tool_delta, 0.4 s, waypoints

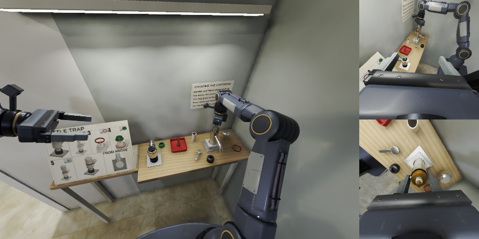R 231 517 564, 0 100 0, 40 0 92, 48. L -307 259 292, 82 43 39, 48 -12 -87, 110. Base. Camera 684, 0 62 79, 100 0 0

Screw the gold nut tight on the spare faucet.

R500500500500500398500 L500500500 B500500500
